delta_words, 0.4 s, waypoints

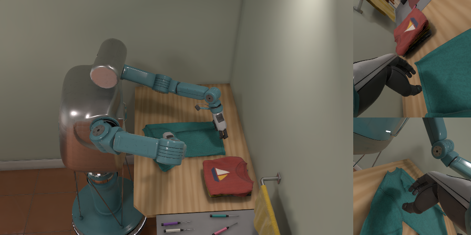R -25 1373 1167, -4 97 23, -16 -23 96, 37, tips 15 21 125, 21 73 126, 4 73 126. L 244 1374 1266, 9 97 20, -42 -15 89, 36, tips 15 -22 124, 21 -73 126, 4 -73 126. Base. Camera 2220, 1 71 71, 100 -2 0

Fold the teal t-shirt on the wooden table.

R right 4 down 28 near 78 tipnear 13 tipright 2 close 1t500500500i500500500m500499500 L right 8 down 29 near 74 tipnear 11 tipright 2 open 1t500501500i500500500m500500500 B500500500
